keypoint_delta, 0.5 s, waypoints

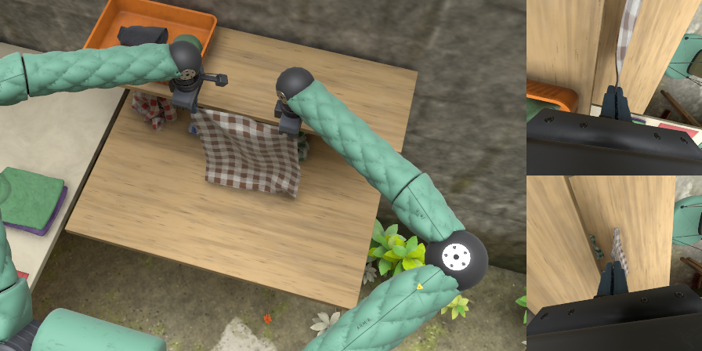R 82 1311 812, 2 100 6, -28 6 -96, 2. L -174 1310 884, 1 100 6, -27 6 -96, 2. Base. Camera 1705, 0 89 46, 100 -1 0

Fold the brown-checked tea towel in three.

R483539439507496523505501514 L482538440507500521504498512 B500500500
